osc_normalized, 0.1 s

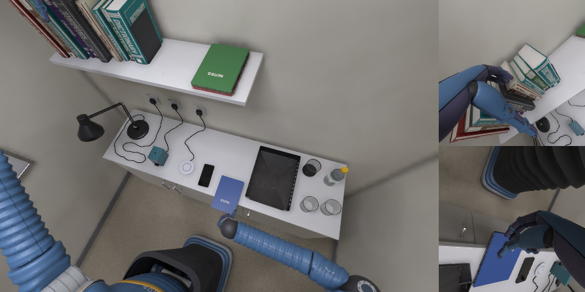R 468 -155 82, 69 -2 -73, -62 49 -61, 32, tips 15 17 145, 24 64 142, 6 65 142, -9 31 70. L 773 413 952, 0 0 -100, -100 0 0, 116, tips 15 27 139, 23 -111 142, 6 -111 142, -10 -112 137. Camera 361 -256 1234, 37 24 -90, 34 -93 -11

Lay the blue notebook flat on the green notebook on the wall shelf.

[-0.022, -0.019, -0.014, -0.035, -0.071, 0.092, 0.42, 0.000, 0.000, 0.000, 0.000, 0.000, 0.000, 0.000, 0.000, 0.000, 0.000, 0.000, 0.000, 0.000, 0.000, 0.000, 0.000, 0.000, 0.000, -1.00, 0.000, 0.000, 0.000, 0.000, 0.000, 0.000, 0.000, 0.000, 0.000, 0.000, 0.000, 0.000]
